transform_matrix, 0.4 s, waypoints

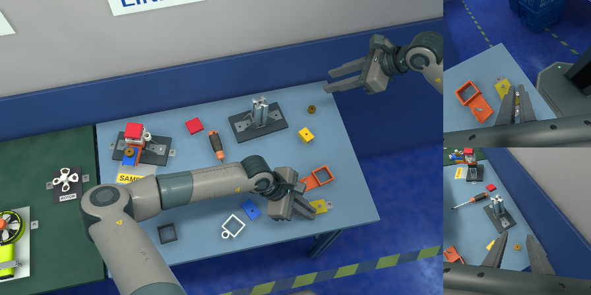R 719 -189 198, 37 53 -76, 82 -57 0, 42. L 418 -60 39, -26 -56 -79, -90 43 0, 9. Base. Camera 154 213 1123, 43 -7 -90, -22 -98 -3
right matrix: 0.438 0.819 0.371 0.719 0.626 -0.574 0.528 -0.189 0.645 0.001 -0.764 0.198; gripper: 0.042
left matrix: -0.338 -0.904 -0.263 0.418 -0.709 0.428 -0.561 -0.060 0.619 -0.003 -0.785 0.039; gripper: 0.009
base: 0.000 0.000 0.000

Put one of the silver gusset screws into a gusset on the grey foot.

right matrix: 0.438 0.819 0.371 0.719 0.627 -0.574 0.527 -0.190 0.644 0.001 -0.765 0.197
left matrix: -0.142 -0.984 -0.107 0.569 -0.773 0.178 -0.609 -0.004 0.619 -0.004 -0.786 0.071; gripper: 0.000
